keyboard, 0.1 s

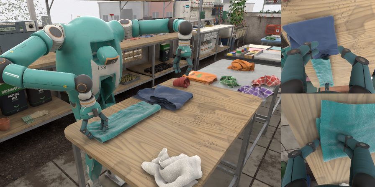R -198 496 737, 10 99 9, 70 -14 70, 46, tips 0 -32 145, 12 32 146, -12 31 147. L 231 334 1085, 0 100 0, 60 0 -80, 50, tips 0 34 146, 12 -33 147, -12 -33 147. Base. Camera 1317, 0 39 92, 100 1 0

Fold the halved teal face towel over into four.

R> d1 w1 x13 thumb 0 6 -2 index 0 -4 -1 middle 0 -5 -2
